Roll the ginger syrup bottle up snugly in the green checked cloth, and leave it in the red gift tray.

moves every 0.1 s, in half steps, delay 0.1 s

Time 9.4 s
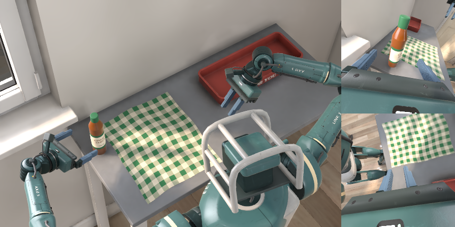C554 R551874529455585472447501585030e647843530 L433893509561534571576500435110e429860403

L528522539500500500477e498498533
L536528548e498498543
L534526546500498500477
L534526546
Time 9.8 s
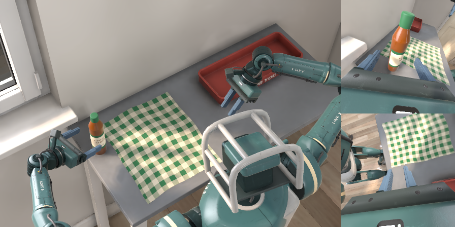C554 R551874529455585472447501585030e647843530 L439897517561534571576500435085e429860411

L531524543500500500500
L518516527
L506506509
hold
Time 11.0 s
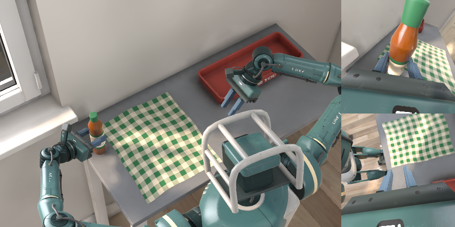C554 R551874529455585472447500585030e647843530 L444901524562534571576500435048e429861416

L500500500500500500490
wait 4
L500474500
L502450500498500502500
L512448500496500509500
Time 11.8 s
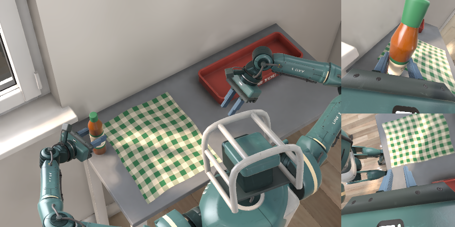C554 R551874529455585472447501585030e647843530 L444899524561535571576500435048e429859415

L524470495489502514500
L531492494483504520500
L537506493478506525500
L541514492477506527500e511462516
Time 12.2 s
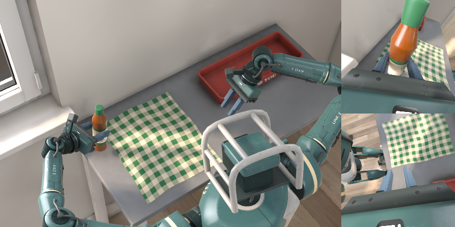C554 R551874529455585472447501585030e647843530 L449894523558549566574502433048e432850416

L541514492477506527500e512468518
L539514490479506527500e514464522
L537512491479506527500e517462523
L537512491477506527500e518466529
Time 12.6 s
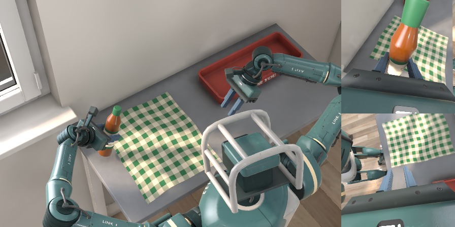C554 R551874529455585472447501585030e647843530 L458898522548570553570505429048e435842420

L537512491477506527500e521468535
L539512490479506527500e524466538
L537512491479504527500e524470540
L537510491477504527500e527472544
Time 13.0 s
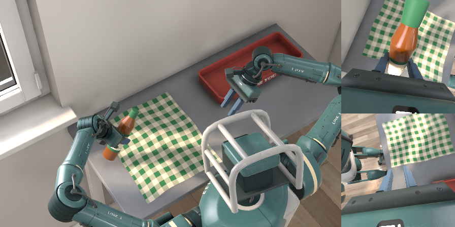C554 R551874529455585472447501585030e647843530 L466901520534587537566506425048e440835428

L537510491477506527500e530476547
L537510489477506527500
L537508489477506527500
L535506491479506527500
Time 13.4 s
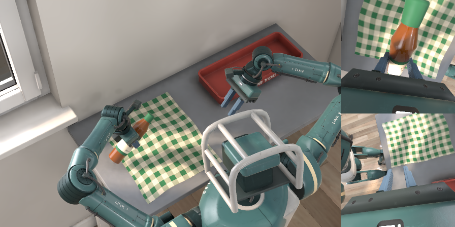C554 R551874529455585472447501585030e647843530 L474904518516597519562506422048e448828439

L535508491479506527500
L535508489477506527500
L535506489477504527500
L537506491477504527500
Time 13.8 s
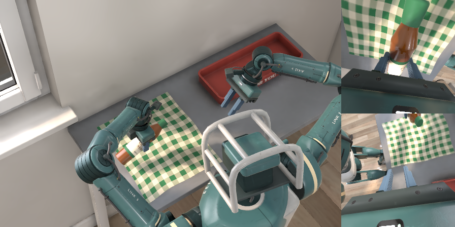C554 R551874529455585472447501585030e647843530 L482906516496600502557504418048e460823451

L537506491477506527500
L537504491477506527500
L535504491479506527500e575498548
L522502496487504517500
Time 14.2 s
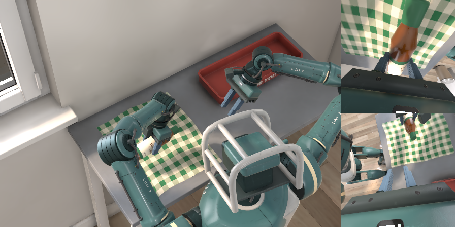C554 R551874529455585472447501585030e647843530 L490907514476596486554501416048e475822462

L506498499
hold
hold
L522522518500498500500
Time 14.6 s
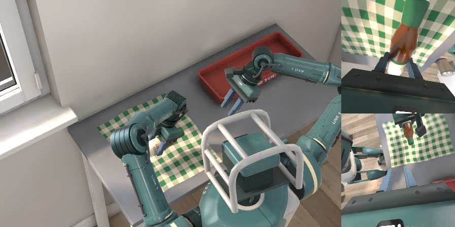C554 R551874529455585472447501585030e647843530 L491908514471594482553500415048e477822463

L541544533e523544546
L534548528498498500500e512550542
L515538513e501536524
L505532503e496524513
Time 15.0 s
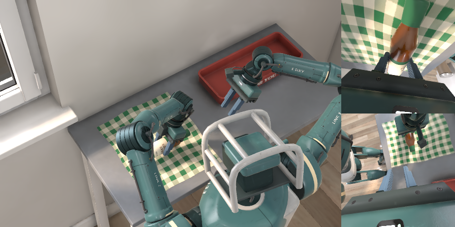C554 R551874529455585472447501585030e647843530 L497917519471594481554499416048e480831471

L502526502e492522510
L500514500
hold
L500504500
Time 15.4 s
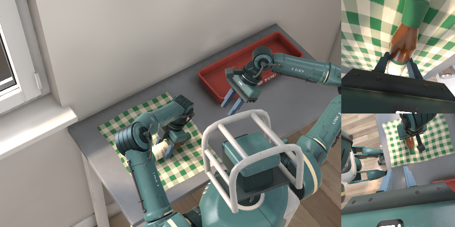C554 R551874529455585472447500585030e647843530 L498921519471594481554500416048e479834473

hold
L500502500
L500500500
L498502498500500500516
R500500500 L498502498
hold
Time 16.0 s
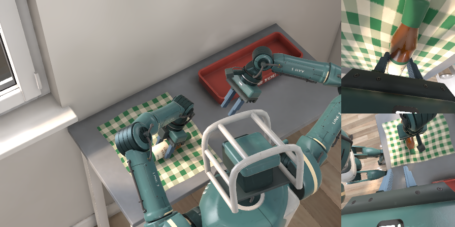C554 R551874529455585472447501585030e647843530 L498921519471594481554500416054e479834473

hold
R500502498 L500492500
R495514493 L500462500
R489528486502500500500 L500432498502500500497
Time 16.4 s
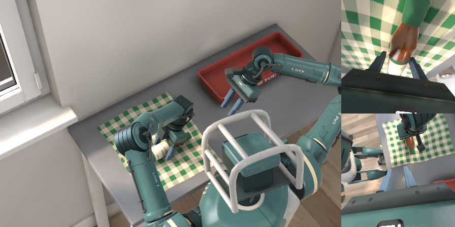C554 R551875529455585472448500585030e647843530 L498918519471594481554500416064e479833472

R486540478505500495500 L499432486504500497500
R483548475506500489500 L496452468503500493490
R480556473511498482500 L492482449506500489500
R480564469516498477500 L489504435509500484492
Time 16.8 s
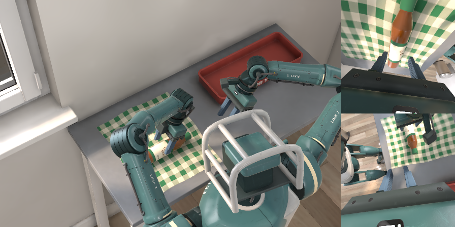C554 R548884524460588475447500585030e642840532 L497907514475595484554500416053e473825463

R479568467517500474500 L489516425511500482500
R479570467517500472500 L489518423511500482493e441484430
R479570467519498472500 L489518423511500484500
R481570467519498472500e382442501 L490520418511500482492
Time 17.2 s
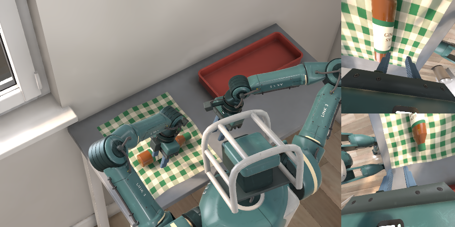C554 R543899518480597487447500585030e623829535 L495911498487599492554500416038e459821448

R481566467517500472500 L490520420511500482500
R482562469517500474500 L490518427509500484500
R488538482511500484500 L495512454504500489500
R495512495
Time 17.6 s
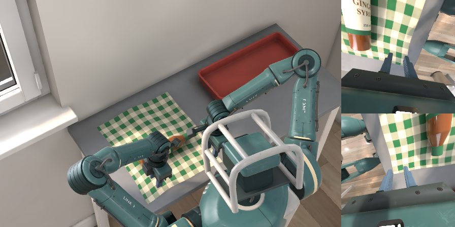C554 R538912511500600500446500584030e599821534 L493915482499600500554500416030e449823433

hold
hold
hold
hold
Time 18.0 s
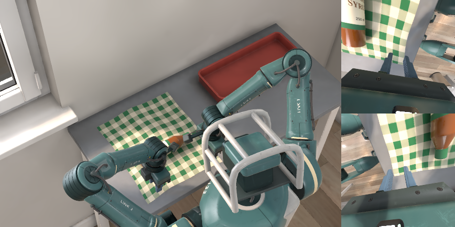C554 R538913511500600500446500584030e599821534 L493915482500600500554500416030e449823433

R502520502 L500518500
R502542502 L502538500
R502552500 L504548499
R502546500 L504544499
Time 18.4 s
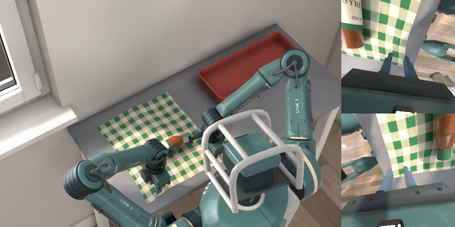C554 R538919511500600500446500584030e595824535 L493920482500600499554499416030e449826437

R502528500 L502528500502500500500e495518515
Re497510507 L500510500
hold
hold
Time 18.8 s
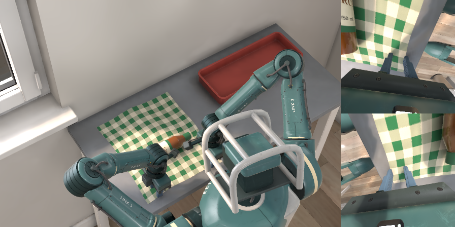C554 R539923511500600500446500584030e594825537 L493924482500600500554500416030e448827438

R497506505500500500490 L498510502500500500490
R495508507500500500490 L495510507500500500490
R494510511500500498490 L492510510500500500490
R494510511500500498490 L492510510500500500490
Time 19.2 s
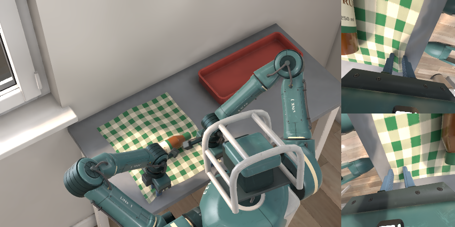C554 R538923511500600500446500584020e594826537 L493924482500600500554500416018e448828439

R493510514500500500490 L490510512500500500491
R494508511500500500494 L490508512500500502494
R496506509500500500495
R497504507 L495504505
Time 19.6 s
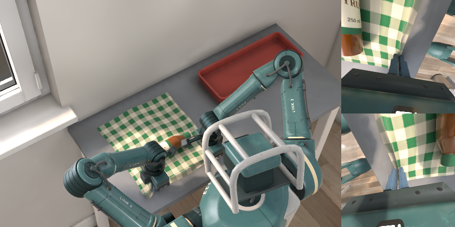C554 R537923513500600500446500584003e594827537 L492924484500600500554500416003e448828439

R499502504 L496502503
R497496507 L495496505
R489476518 L489476516
R480454531 L480454531
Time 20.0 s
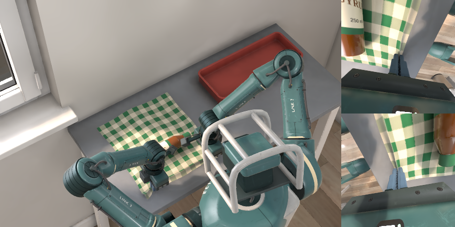C554 R536921516500600500446500584003e595827537 L491922486500600500554500416003e447828438

R474444536 L477444537
R473446540 L475446540
R470452545 L472452544
R468462547e493496495 L471460549
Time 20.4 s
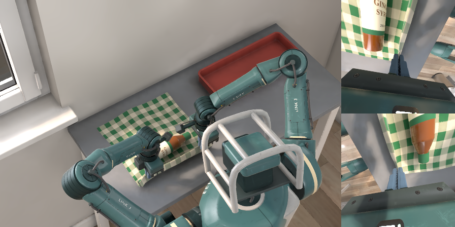C554 R531911523500600500446500584003e598826537 L486911493500600501554501416003e447827436

R465472550 L467472551e507502517
R466484554 L466484554e509506525
R466500554 L466500554500500500500e506512529
R467512549 L469512551
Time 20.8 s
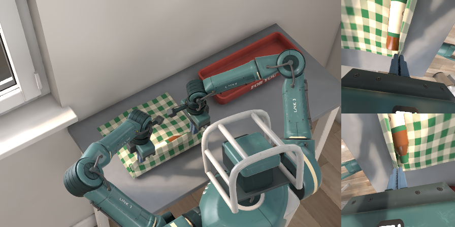C554 R523906535500600499446501584003e594827538 L478906506500600500554500416003e449828441

R472522542 L472522544
R478526535 L478526535
R488518521 L488518521
L495506507
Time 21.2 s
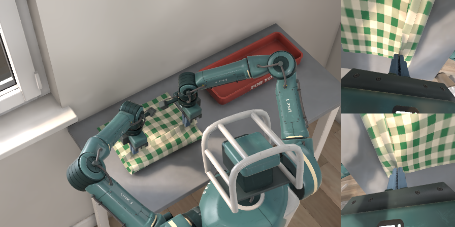C554 R519910543500600499446501584003e589832540 L473911513500600500554500416003e449833446

L500500500500500500500
hold
hold
hold
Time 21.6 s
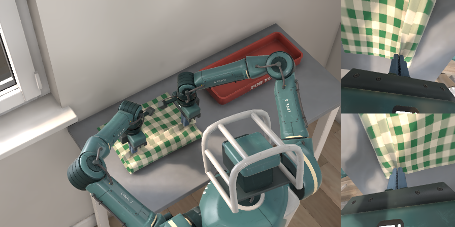C554 R518910543500600500446500584003e589831540 L473911513500600500554500416003e449833446

R498500500500500500509 L500500500500500500509
hold
hold
hold
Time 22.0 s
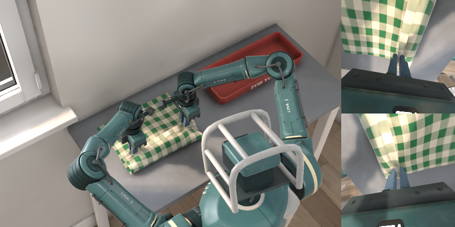C554 R518910543500600500446500584012e589832540 L473911513500600500554500416012e449833446

R498496502 L498496502
R490482510498500502500 L494482513502500498500
R478470514497500507500 L496470521505500495500
R473478497491500514500 L513478512509500486500
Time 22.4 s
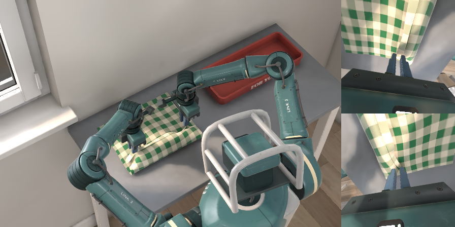C554 R516907545498600499446500584012e589832540 L472907516502600501554500416012e449833446

R471494475486500523500 L532492498514500477500
R470504463483500528500 L545504491517500472500
R470504459481500528500 L549506488519500470500
R469504457479500529500 L549504488519500470500e472520461
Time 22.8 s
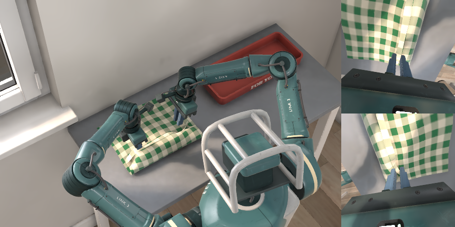C554 R510906539482598489446500584012e593836543 L480907515518598511554500416012e443837439

R469502457480500531500e525524513 L548504486519500470500
R474504460481500528500 L547504489517500472500
R477508466484500523500 L539508490516500477500
R486522480491500514500 L523520493509500484500
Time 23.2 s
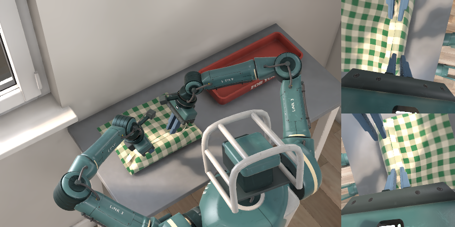C554 R504907530462589476446500584012e597841545 L490908512538589524554500416012e438842432

R494528491495500507500 L509530496
R499520496 L504522499
L500508500500500500500
L498508500
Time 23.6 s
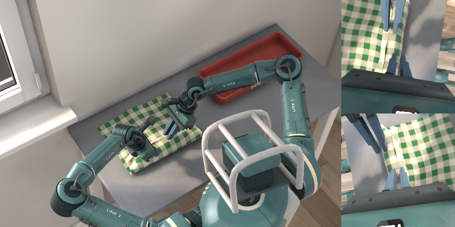C554 R503910528457586473446500584011e598844546 L492911512542587527554500416011e437844432

hold
hold
R499514504 L497510505
R497512507 L492512510
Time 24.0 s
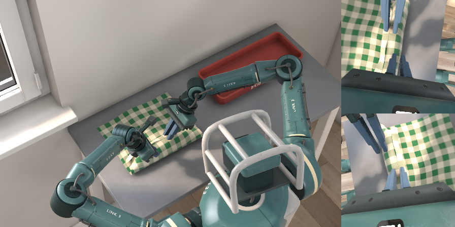C554 R502910529457586473446500584012e598844546 L492911512542586528554501416011e436844432

R494500511 L486512521
R491488514 L478512533
R495482507 L475514538
R502484498 L475516538
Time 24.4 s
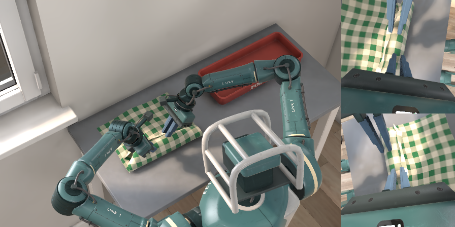C554 R501908530458586473446500584012e597844546 L488911518542586528554501416012e437846435

R507498493 L474516536
R507510493 L475514538
R498522502 L475516538
R489526516 L475514538
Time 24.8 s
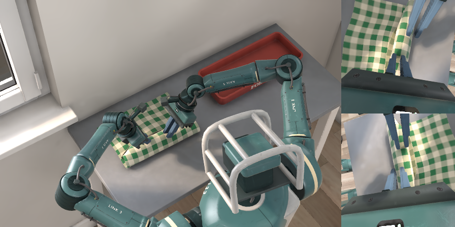C554 R502909529458587473446500584012e597844546 L483911527543586528554501416012e438849441

R481518528 L479502529
R478512535 L485490519e509494513
R475512538 L497482505e506484501
R475514538 L506484489
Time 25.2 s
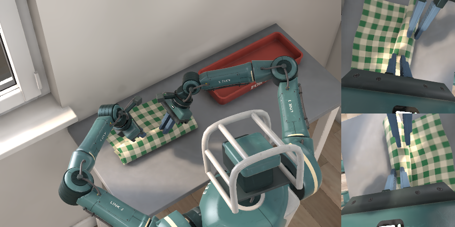C554 R498910537457586473446500584011e594847547 L480909530542587527554500416012e440849444

R474514536 L513498481
R475514538e471512500 L511510484
R475514538e467510498 L502520498
R474514536 L489526514
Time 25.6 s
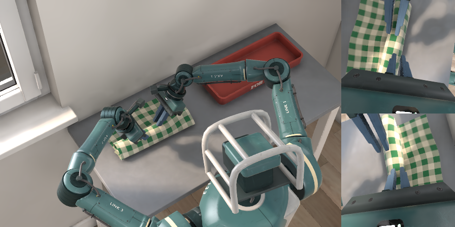C554 R492910545457586473446500584012e588850547 L482910527542587527554500416012e439848442

R480502531 L481520528
R485488519 L476516533
R495480503 L475516538
R508484488 L476516535
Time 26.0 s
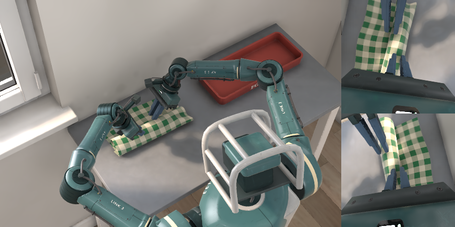C554 R490908548458586472446501584012e584850547 L477910535542586528554501416012e441851447

R513496483 L476516535
R511510484 L477514537
R502522498 L475514538
R491528514500500500500 L475512538
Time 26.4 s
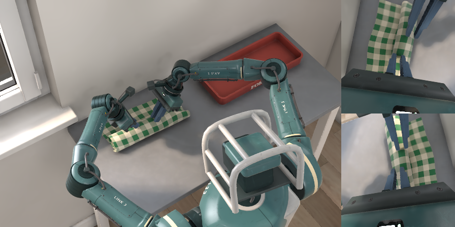C554 R491910546458587473446500584012e587850547 L472911544543586527554500416012e444854453

R481520528502500502500 L480500531
R478512533504500501500 L486488521
R476512535506500501500 L498482502
R475512538507498503500 L511484484
